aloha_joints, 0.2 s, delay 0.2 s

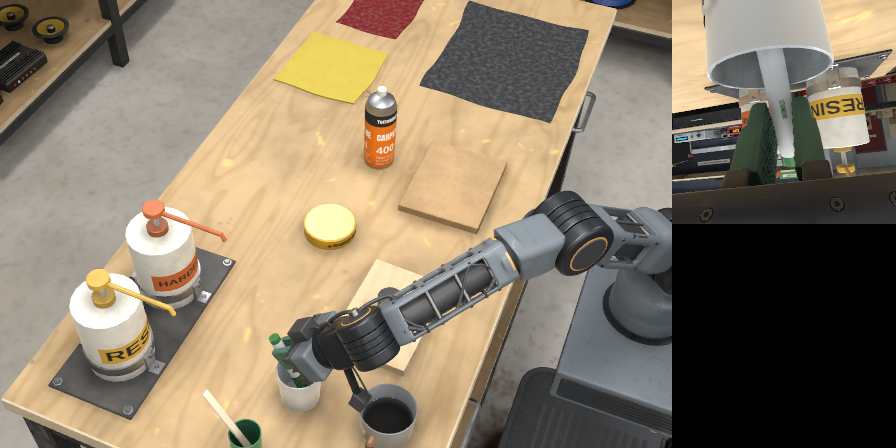R joints -51 48 55 -46 57 76, 568 448 111, 71 -7 -70, 10 100 0, 15. Torso joints 442. Camera 184 1135 1266, 27 -62 -74, -92 -40 0
[-0.890, 0.844, 0.966, -0.798, 0.991, 1.327, 0.16, 0.442]

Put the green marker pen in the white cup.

[-0.890, 0.844, 0.971, -0.801, 0.987, 1.332, 0.36, 0.442]
